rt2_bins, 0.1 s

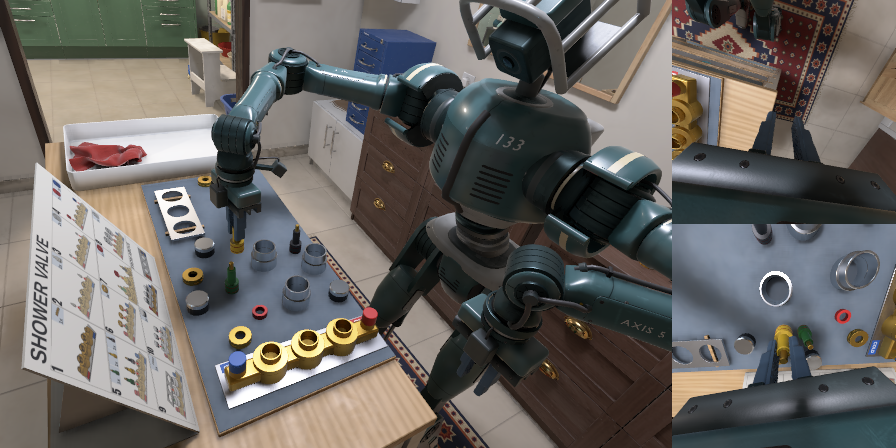R 504 -202 131, 0 1 -100, -11 99 1, 16. L 324 271 144, 0 0 -100, 0 100 0, 24. Base. Camera 738 408 649, -50 -63 -59, -83 54 13

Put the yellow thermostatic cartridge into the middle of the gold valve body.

0 126 146 130 128 128 128 235 128 128 128 128 128 128 200 128 128 128
